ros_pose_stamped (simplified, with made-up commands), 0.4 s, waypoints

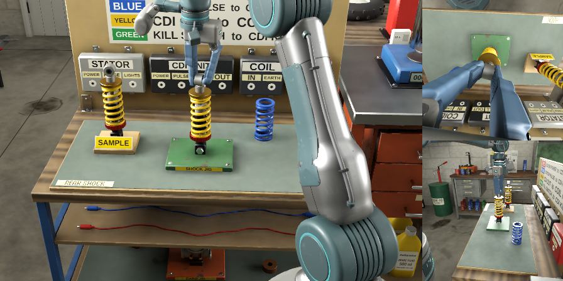R 612 118 237, 0 0 -100, 52 85 0, 19. Base. Camera -538 370 777, 83 -21 -52, -24 -97 0
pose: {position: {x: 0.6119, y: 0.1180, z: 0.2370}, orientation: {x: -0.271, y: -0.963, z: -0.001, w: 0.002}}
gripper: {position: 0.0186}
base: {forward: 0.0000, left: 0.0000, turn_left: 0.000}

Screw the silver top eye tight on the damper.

pose: {position: {x: 0.6139, y: 0.1096, z: 0.2387}, orientation: {x: -0.663, y: -0.748, z: 0.003, w: -0.002}}
gripper: {position: 0.0001}
base: {forward: 0.0000, left: 0.0001, turn_left: 0.000}
